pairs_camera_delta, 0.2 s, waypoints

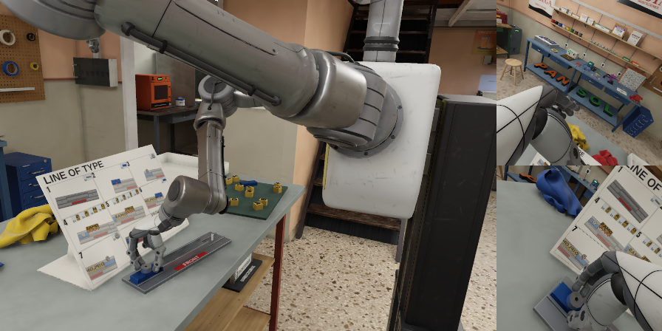R -254 250 901, -4 96 28, -92 -14 35, 30, tips 15 27 134, 26 74 136, 7 74 136, -11 43 71. L -268 -280 775, -21 32 93, 95 -15 26, 104, tips 9 10 133, 25 -112 135, 6 -113 135, -11 -113 131. Base. Camera 542, 4 -96 -27

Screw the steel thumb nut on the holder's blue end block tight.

R: position x=+0 y=-1 z=+1 rotation rx=+0.7 ry=-25.9 rz=-7.7 grip=+1 thumb thumb_x=+0 thumb_y=+0 thumb_z=+0 index index_x=+0 index_y=+0 index_z=+0 middle middle_x=+0 middle_y=-1 middle_z=+0 ring ring_x=+0 ring_y=+0 ring_z=+0 | L: position x=+0 y=+0 z=+1 | base forward=+0 left=+0 turn_left=+0.0
